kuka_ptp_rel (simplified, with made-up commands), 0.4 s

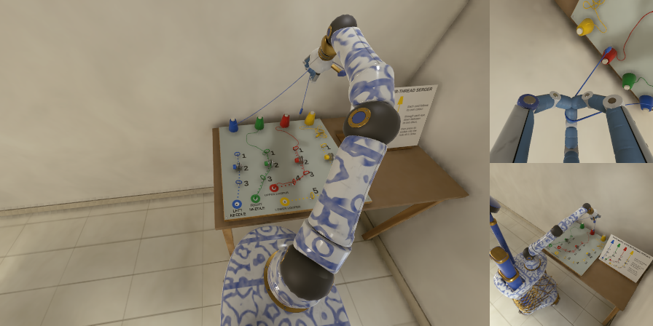R joints 41 45 52 47 -39 59 -109, 743 -228 1108, 64 -12 -76, -14 95 -28, 0, tips 0 -7 133, 6 4 134, -7 4 133. Torso joints 438. Base. Head -6 51. Camera 15 142 1456, 62 -7 -78, -11 -99 0

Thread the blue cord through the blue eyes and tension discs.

PTP_REL {A1 0.95, A2 -2.17, A3 0.46, A4 3.04, A5 0.70, A6 -0.05, A7 0.86}
